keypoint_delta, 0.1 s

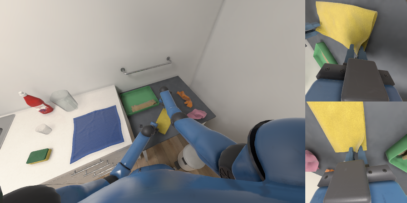R 130 807 547, 19 98 -10, -87 21 45, 16. L 25 808 358, 26 82 51, -38 57 -73, 16. Base. Head -10 52. Camera 1611, 0 79 61, 100 0 0

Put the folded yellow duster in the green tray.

R498500501501499499501499499 L500499499499499500499499500 B500500500
